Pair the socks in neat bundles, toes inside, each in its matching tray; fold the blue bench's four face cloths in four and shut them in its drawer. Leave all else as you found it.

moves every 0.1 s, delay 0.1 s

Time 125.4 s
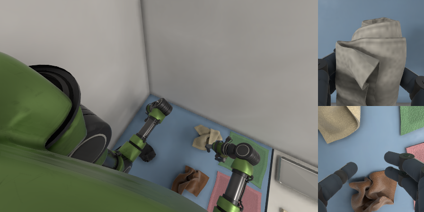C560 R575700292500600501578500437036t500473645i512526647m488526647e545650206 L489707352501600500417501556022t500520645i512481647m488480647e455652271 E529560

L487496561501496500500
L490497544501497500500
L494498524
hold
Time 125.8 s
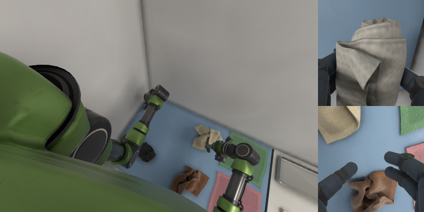C560 R575700291500600501578500437036t500473645i512526647m488526647e545650206 L485705371500600500414501552022t500520645i512481647m488480647e461650284 E529560

hold
hold
hold
hold
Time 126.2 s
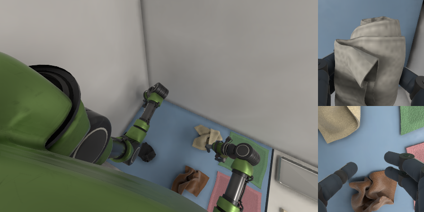C560 R575700291500600501578500437036t500473645i512526647m488526647e545650206 L484705373500600500414500551022t500520645i512481647m488480647e462650286 E529560

hold
hold
L499499499 B498500500
B496500500
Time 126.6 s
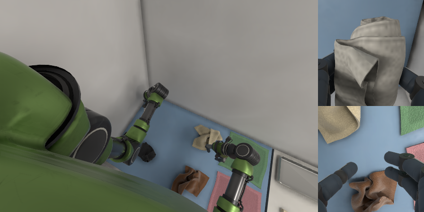C560 R575700291500600501578500437036t500473645i512526647m488526647e545650206 L484705373500600500414500552022t500520645i512481647m488480647e462650286 E529560

B495500500
R499499498500500500500 B494500500
B493500500
B491500500
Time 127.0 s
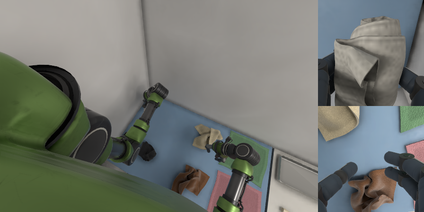C560 R575700291500600501578500437036t500473645i512526647m488526647e544650206 L484705373500600500414500551022t500520645i512481647m488480647e462650286 E529560

B491500500
B490500500
B490500500
B489500500
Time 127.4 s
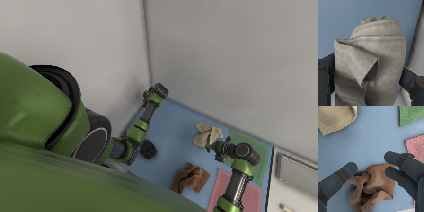C560 R575700291500600500578500437036t500473645i512526647m488526647e545650206 L484705373500600500414500551022t500520645i512481647m488480647e462650286 E529560

B490500500
B490500500
B490500500
B490500500
